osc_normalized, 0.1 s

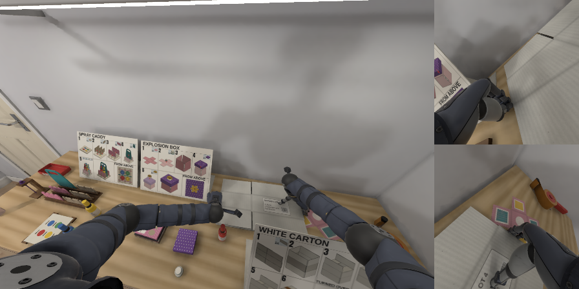R 620 -252 825, -2 16 -99, 9 -98 -17, 96, tips 15 -12 123, 21 108 123, 4 108 125, -12 108 122, -28 104 102. L 525 136 814, 12 14 -98, -98 -16 -14, 0, tips 13 -49 121, 21 -48 125, 4 -50 125, -12 -51 122, -28 -53 109. Base. Camera 132 23 1564, 75 21 -63, 27 -96 0

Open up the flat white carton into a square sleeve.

[-0.003, 0.011, 0.014, 0.000, 0.000, 0.000, -0.88, 0.000, 0.000, 0.000, 0.000, 0.000, 0.000, 0.000, 0.000, 0.000, 0.001, -0.008, 0.000, 0.000, 0.000, 0.000, 0.002, -0.004, 0.003, 0.000, 0.000, 0.000, 1.00, -0.001, -0.006, -0.003, 0.000, 0.000, 0.000, 0.000, 0.000, 0.000, 0.000, 0.000, 0.000, 0.000, 0.000, 0.000, 0.000, 0.000, 0.000]
